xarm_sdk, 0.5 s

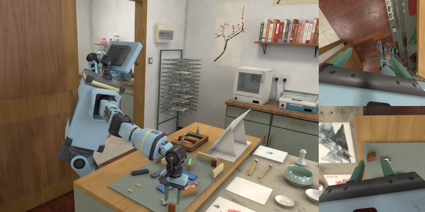R 237 -829 77, -1 0 -100, -72 69 1, 45. L 305 373 402, 0 0 -100, 0 -100 0, 110. Base. Camera -154 -1679 742, 33 91 -26, 94 -33 4
right.set_servo_cartesian([237.2, -828.8, 76.9, 179.7, -0.4, -133.6])
right.set_gripper_position(349)
left.set_servo_cartesian([304.6, 373.0, 401.7, 179.9, -0.1, 0.0])
left.set_gripper_position(850)
base.move(0.0, 0.0, 0.0)

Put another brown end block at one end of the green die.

right.set_servo_cartesian([237.9, -829.2, 60.0, 179.7, -0.4, -133.1])
left.set_servo_cartesian([304.6, 372.9, 401.7, 180.0, -0.1, 0.0])
